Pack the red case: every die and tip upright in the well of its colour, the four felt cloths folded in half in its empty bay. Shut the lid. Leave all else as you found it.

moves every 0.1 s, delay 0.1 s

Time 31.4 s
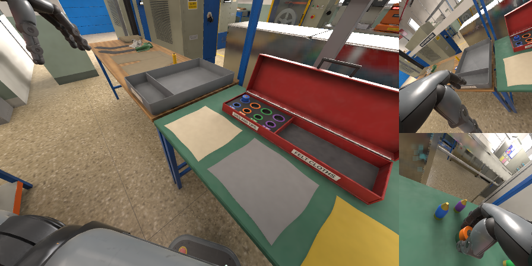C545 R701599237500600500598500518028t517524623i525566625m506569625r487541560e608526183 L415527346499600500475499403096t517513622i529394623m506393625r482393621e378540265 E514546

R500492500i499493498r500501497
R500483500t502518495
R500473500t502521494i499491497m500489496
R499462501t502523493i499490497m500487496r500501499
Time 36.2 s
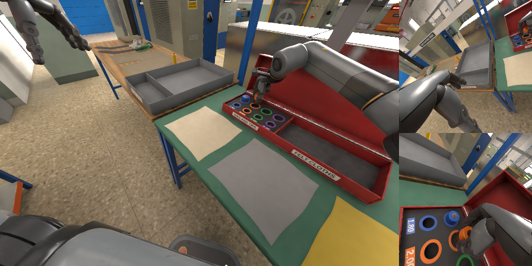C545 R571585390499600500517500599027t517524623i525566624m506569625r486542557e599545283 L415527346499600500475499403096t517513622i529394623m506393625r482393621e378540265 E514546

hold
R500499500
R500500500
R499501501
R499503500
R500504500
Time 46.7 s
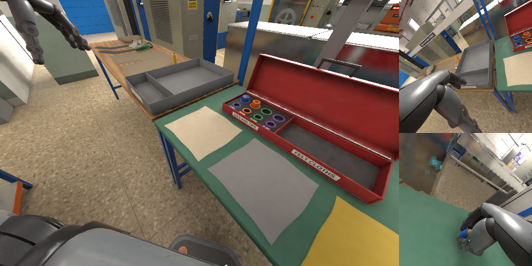C545 R700598258499600500596501528017t517529624i525561624m506564625r487540561e615526193 L415527346499600500475499403096t517513622i529394623m506393625r482393621e378540265 E514546

hold
R500497500r500501497
R500491500
R500481500
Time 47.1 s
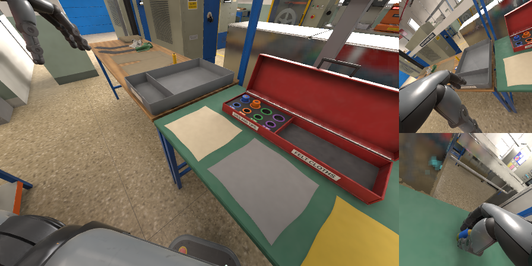C545 R700597258499600500596501528017t517529624i525561624m506564625r487541558e614525193 L415527346499600500475499403096t517513622i529394623m506393625r482393621e378540265 E514546

R500471500t501517495i500494498m500489496r500501498
R498461502t502518495
R494453505t502520494i499492498m500488495r500501499
R485457512500497500500t502522493m500487495
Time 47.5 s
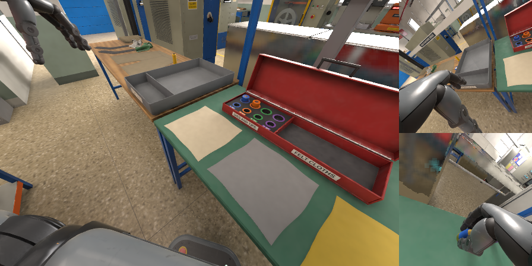C545 R699582259499600501596500528017t517530624i525561624m506564625r486542556e612524191 L415527346499600500475499403096t517513622i529394623m506393625r482393621e378540265 E514546

R473471520499492500500e495499493
R463484527499488500500i499491497
R458493531500488500500m500486494
R457497532500488500500
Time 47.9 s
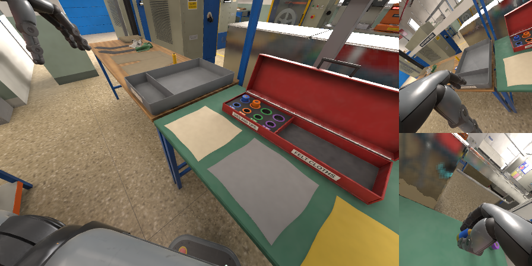C545 R682574271500600500590500543016t517530624i525561624m506564626r486543556e610523188 L415527346499600500475499403096t517513622i529394623m506393625r482393621e378540265 E514546

R456498532500488500500
R456498532500488501500
R456498532501489501500
R456498533501489501500e506504505
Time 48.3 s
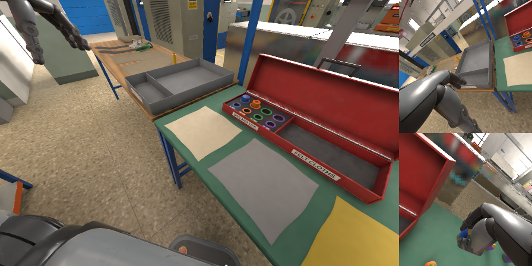C545 R666573284500600500583500556016t517530624i525561624m506564626r486543556e610522189 L415527346499600500475499403096t517513622i529394623m506393625r482393621e378540265 E514546

R456497533500488500500e508505508
R457497532500488500500e509504511
R457498532500488501500
R457498533500488501500
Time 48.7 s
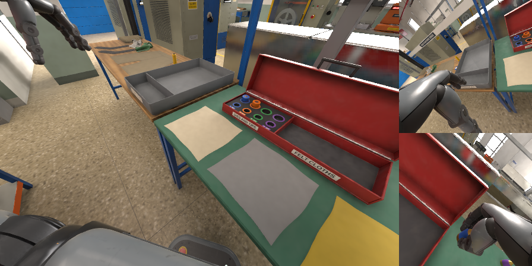C545 R648573298500600500571500570016t517530624i525561624m506564626r486543556e614524193 L415527346499600500475499403096t517513622i529394623m506393625r482393621e378540265 E514546

R457499534500489500500
R457499534501489500500
R458498534501489500500
R459498535500490500500
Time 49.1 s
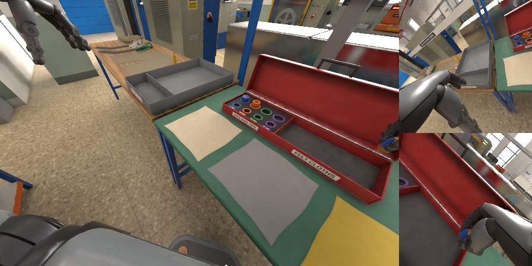C545 R630572313500600500559500581016t517530624i525561624m506564626r486543556e619526204 L415527346499600500475499403096t517513622i529394623m506393625r482393621e378540265 E514546

R459499535500491500500
R459500536500491500500
R460499536501492500500
R460499537501492500500
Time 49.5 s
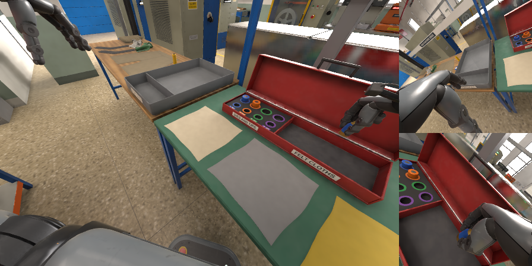C545 R612572328500600500548500588016t517530624i525561624m506564626r486543556e625531221 L415527346499600500475499403096t517513622i529394623m506393625r482393621e378540265 E514546

R461500537500492500500e501507546
R460500537500492500500
R460499538501493500500
R461501537501493500500
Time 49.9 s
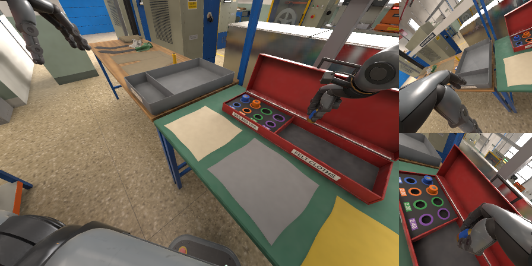C545 R596572345500600500538500593016t517530624i525561624m506564626r486543556e624534241 L415527346499600500475499403096t517513622i529394623m506393625r482393621e378540265 E514546

R461501537501492500500
R462500538500492500500
R461500538500493500500
R461501538501493500500
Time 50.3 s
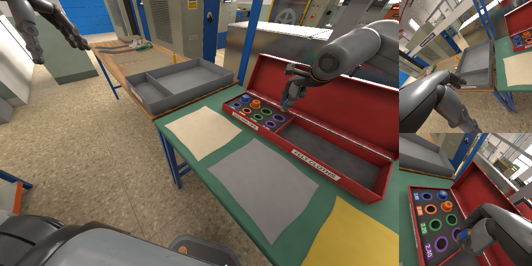C545 R579573361500600499527501596016t517530624i525561624m506564626r486543556e617537261 L415527346499600500475499403096t517513622i529394623m506393625r482393621e378540265 E514546

R461500537501492500500
R462500537501492500500
R462500538501493500500
R462501538501492500500
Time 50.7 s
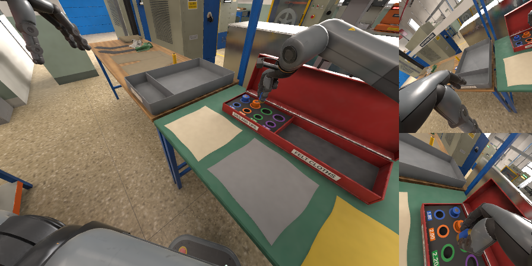C545 R563573378500600499516501599016t517530624i525561624m506564626r486543556e604538278 L415527346499600500475499403096t517513622i529394623m506393625r482393621e378540265 E514546

R462504537501491500500
R468511531501493501500
R479521521
R489525512501499500500
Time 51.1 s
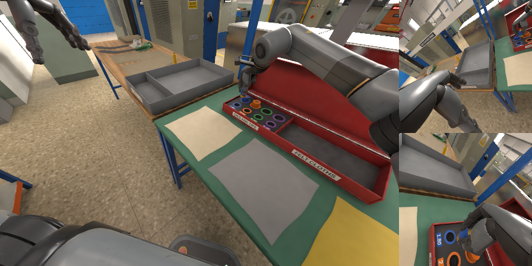C545 R549578391499600499507501600016t517530624i525561624m506564626r486543556e590542289 L415527346499600500475499403096t517513622i529394623m506393625r482393621e378540265 E514546

R497522505
R500515501
R501508500
R501503499
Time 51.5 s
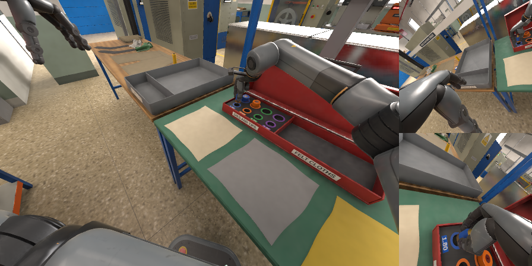C545 R548586392500600500506500600016t517530624i525561624m506564626r486543556e589545290 L415527346499600500475499403096t517513622i529394623m506393625r482393621e378540265 E514546

hold
Rt501521493
R500499500
hold
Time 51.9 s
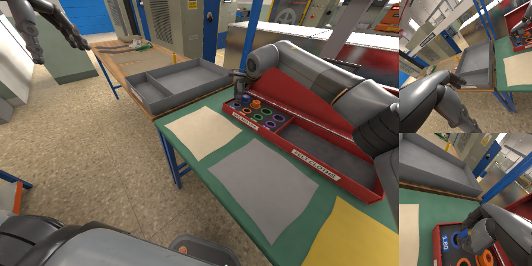C545 R548586392500600500506500600016t516530624i525560624m506564626r486543556e589545290 L415527346499600500475499403096t517513622i529394623m506393625r482393621e378540265 E514546

R499500500
R499501500
R499502500
R499503500
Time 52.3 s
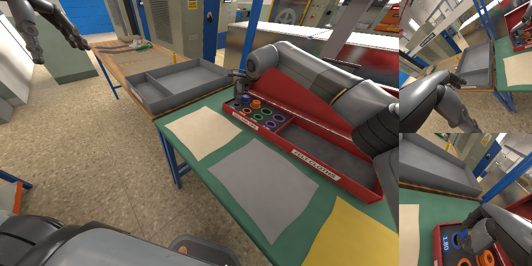C545 R548587392500600500506500600016t516530624i525560624m506564626r486543556e589545290 L415527346499600500475499403096t517513622i529394623m506393625r482393621e378540265 E514546

R500504499
R500505499
R500504500
R500504500
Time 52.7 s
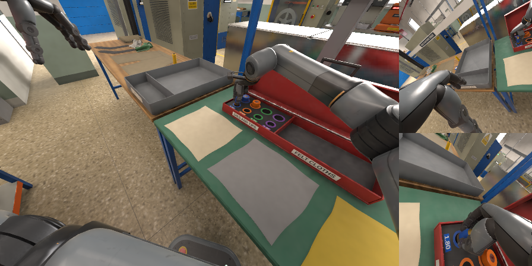C545 R548589392500600500506500600016t516530624i525560624m506564626r486543556e589546290 L415527346499600500475499403096t517513622i529394623m506393625r482393621e378540265 E514546

R500504500
R500504500
R500504499
R500504499
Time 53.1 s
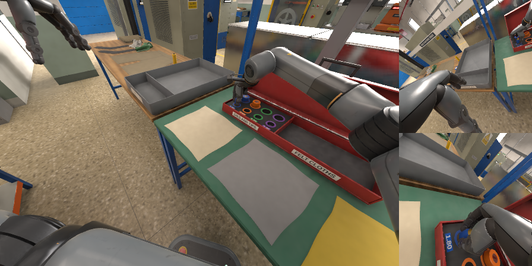C545 R548591392500600500506500600016t516530624i525560624m506564626r486543556e589547290 L415527346499600500475499403096t517513622i529394623m506393625r482393621e378540265 E514546

R500503500
R500502500
hold
hold
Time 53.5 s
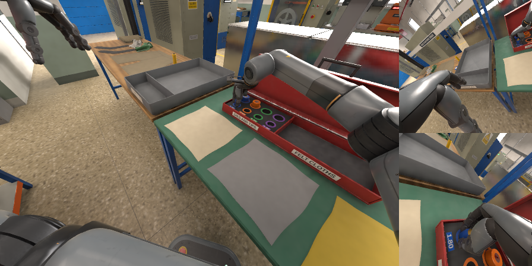C545 R548592392500600500506500600016t516530624i525560624m506564626r486543556e589547290 L415527346499600500475499403096t517513622i529394623m506393625r482393621e378540265 E514546

Rt501516495i500494498m500489496
Rt500505499i500498500m500496499
Rt500499500i500501500m500501500
Rt500499500i500501500
Rt500499500i500502500m500502500
Rt500498500i500503500m500502500
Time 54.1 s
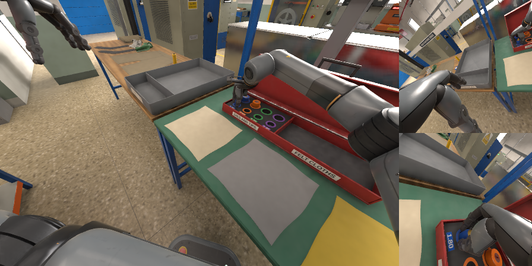C545 R548592392500600500506500600020t516527624i525562624m506566626r486543556e589547290 L415527346499600500475499403096t517513622i529394623m506393625r482393621e378540265 E514546

Rt500495499i501507500m500505499r500499502
Rt501492499i501510500m500507499r500499505
Rt501495500r500499505
Rr500499506
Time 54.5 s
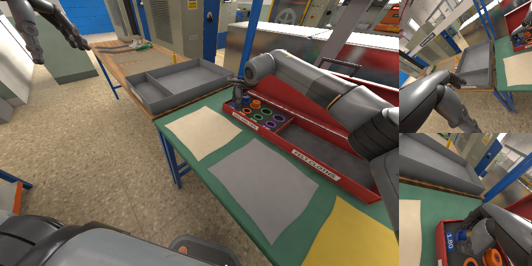C545 R548592392500600500506500600033t516521623i526570625m506572625r487541560e589547290 L415527346499600500475499403096t517513622i529394623m506393625r482393621e378540265 E514546

Rr500499505
Rr500499504
Rm500499500r500500503
hold
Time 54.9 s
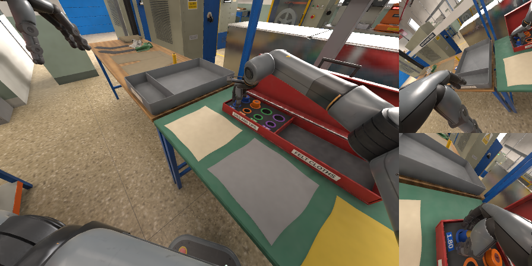C545 R548592392500600500506500600036t517520624i526573625m506574625r487540566e589547290 L415527346499600500475499403096t517513622i529394623m506393625r482393621e378540265 E514546

Rr500500501
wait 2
R500494500t500495500i501505500m500505500
R500486500t500494500i501506500m500506500
R501475500
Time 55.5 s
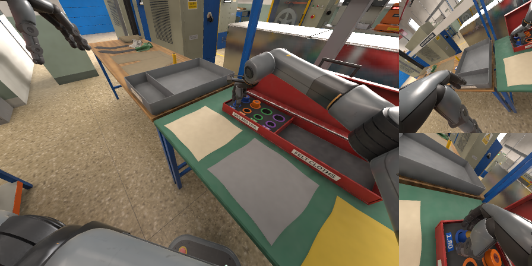C545 R548590392500600500506500600043t517517624i526577625m506577625r487540567e589546290 L415527346499600500475499403096t517513622i529394623m506393625r482393621e378540265 E514546

R503468497
R511465488500503500500
R522469478500506500500
R533480469500508500500
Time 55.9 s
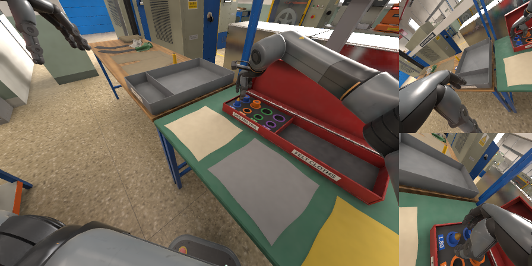C545 R554575386500600500512500599048t517515624i526579625m506579625r487540567e594540286 L415527346499600500475499403096t517513622i529394623m506393625r482393621e378540265 E514546

R540492463500509500500
R542498460499510500500
R541499459499510500500
R540498459499510500500
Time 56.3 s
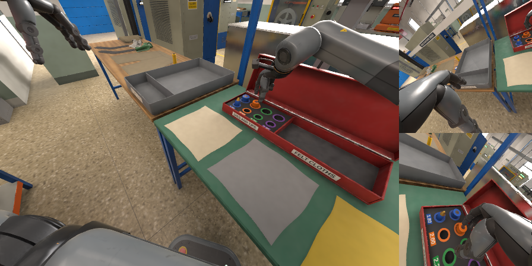C545 R571574369500600501526499596048t517515624i526579625m506579625r487540567e610537272 L415527346499600499475499403096t517513622i529394623m506393625r482393621e378540265 E514546

R541498460499510500500
R541498460499510500500
R541499459499510500500
R540499459499510500500
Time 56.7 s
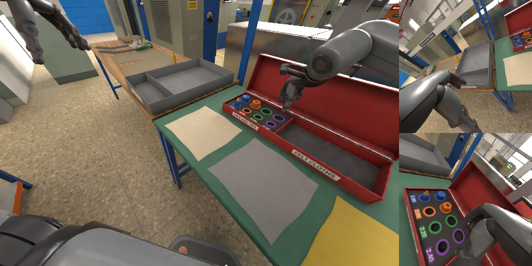C545 R588573351500600501540499592048t517515624i526579625m506579625r487540567e620535253 L415527346499600499475499403096t517513622i529394623m506393625r482393621e378540265 E514546

R540499459499511500500
R540499459499511500500
R540499458499511500500
R539500458499511500500
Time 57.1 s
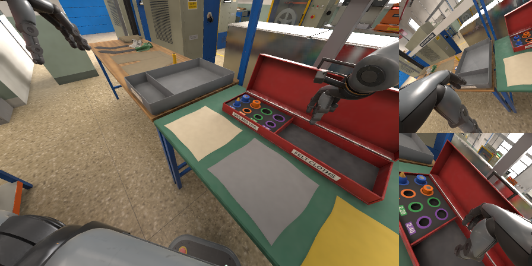C545 R605572333500600501555500584048t517515624i526579625m506579625r487540567e625532232 L415527346499600499475499403096t517513622i529394623m506393625r482393621e378540265 E514546

R538499458499511501500
R538499458499512500500
R537499458499513500500
R537500457500512500500
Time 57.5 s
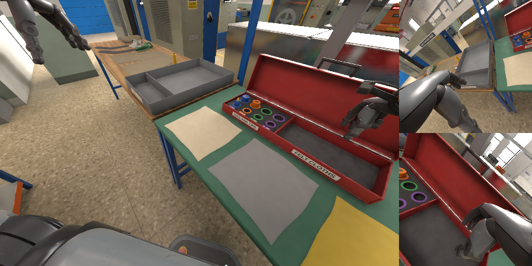C545 R619572318500600500567500574048t517515624i526579625m506579625r487540567e622528212 L415527346499600500475499403096t517513622i529394623m506393625r482393621e378540265 E514546

R537500457500512500500
R537500457499512500500
R537500457499512500500e481494464
R537500456499513500500e481496466
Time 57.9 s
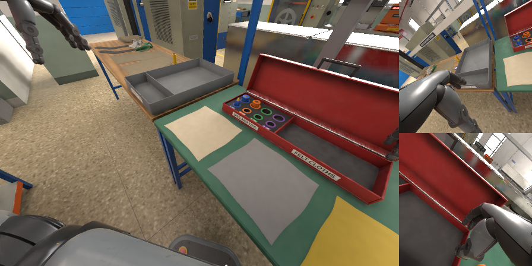C545 R635572299500600500579500561048t517515624i526579625m506579625r487540567e614524194 L415527346499600500475499403096t517513622i529394623m506393625r482393621e378540265 E514546

R536500457500513500500e480497470
R534502459500514500500
R531505463499514500500
R525513471499509500500
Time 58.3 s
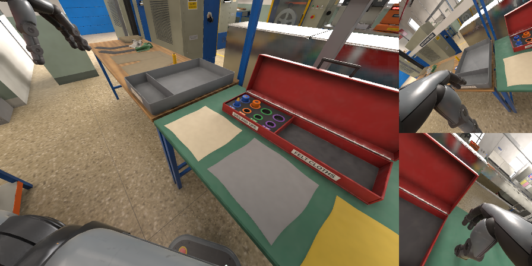C545 R651574279499600500591501542048t517515624i526579625m506579625r487540567e606523183 L415527346499600500475499403096t517513622i529394623m506393625r482393621e378540265 E514546

R518522479
R510523488
R504519495
R500512500
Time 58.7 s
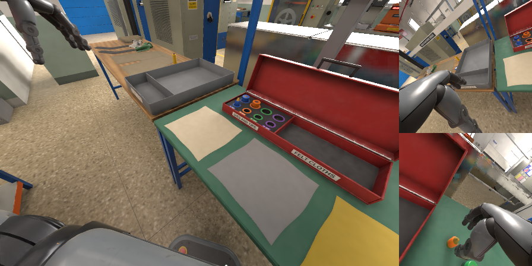C545 R654583275499600500591501541048t517515624i526579625m506579625r487540567e604522181 L415527346499600500475499403096t517513622i529394623m506393625r482393621e378540265 E514546

R499506501
hold
hold
R500500500
hold
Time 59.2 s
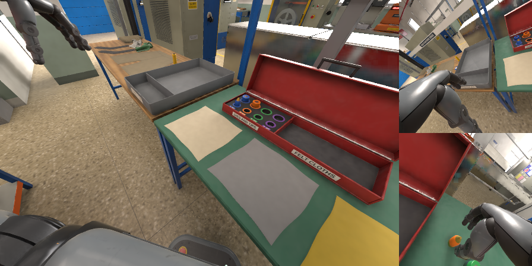C545 R654584275499600500591501542048t517515624i526579625m506579625r487540567e604522181 L415527346499600500475499403096t517513622i529394623m506393625r482393621e378540265 E514546

R500501500
R500504500
R500508500
R501514500
R501519500e504503502
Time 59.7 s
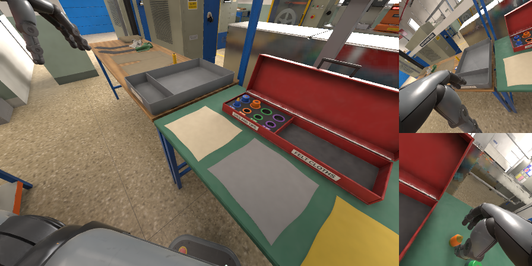C545 R654587275499600500591501542048t517515624i526579625m506579625r487540567e604521182 L415527346499600500475499403096t517513622i529394623m506393625r482393621e378540265 E514546

R501522500
R500523500
R500519499
R500512500
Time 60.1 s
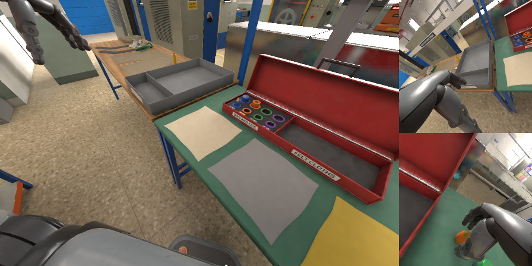C545 R655596275499600500591501542048t517515624i526579625m506579625r487540567e606522184 L415527346499600500475499403096t517513622i529394623m506393625r482393621e378540265 E514546

R500507500
R500504500
hold
hold
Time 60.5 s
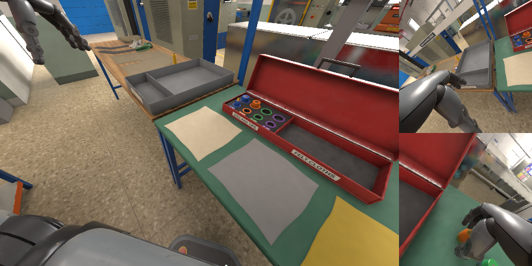C545 R655598275499600500591501542048t517515624i526579625m506579625r487540567e607522184 L415527346499600500475499403096t517513622i529394623m506393625r482393621e378540265 E514546

hold
Rt500508500i499495500m500494500
Rt500513500i499489500m500488500
Rt500514500i499488500m500487500
Rt500512500i499488500m500487500
Rt500508500i499491500m500495500
